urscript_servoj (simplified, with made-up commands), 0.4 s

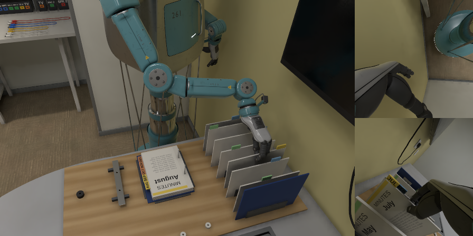R joints 38 7 -48 67 -17 -77 80, 573 -161 919, 16 -11 -98, 81 -55 19, 0, tips 15 40 124, 21 54 125, 4 54 125. L joints -46 22 -4 133 1 -103 24, 15 318 888, -80 14 -59, -60 -29 74, 96, tips 15 12 123, 21 -106 124, 4 -106 125. Torso joints 456. Base. Camera 728 -795 1592, -47 59 -66, 77 63 2
right: servoj([0.6566, 0.1291, -0.8348, 1.1741, -0.2969, -1.3366, 1.3905])
right: rq_move(255)
right: set_thumb([0.015, 0.040, 0.124])
right: set_index([0.021, 0.054, 0.125])
right: set_middle([0.004, 0.054, 0.125])
left: servoj([-0.8009, 0.3853, -0.0618, 2.3270, 0.0121, -1.8026, 0.4145])
left: rq_move(0)
left: set_thumb([0.015, 0.012, 0.123])
left: set_index([0.021, -0.106, 0.124])
left: set_middle([0.004, -0.106, 0.125])
set_torso([0.456])
set_base([0.000, 0.000, 0.0000])

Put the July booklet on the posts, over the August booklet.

right: servoj([0.7197, 0.1250, -0.7328, 1.1573, -0.0867, -1.3934, 1.2240])
right: set_thumb([0.017, 0.054, 0.118])
right: set_index([0.020, 0.045, 0.122])
right: set_middle([0.004, 0.048, 0.123])
left: servoj([-0.8019, 0.3854, -0.0616, 2.3271, 0.0119, -1.8013, 0.4146])
set_base([0.000, 0.000, 0.0001])
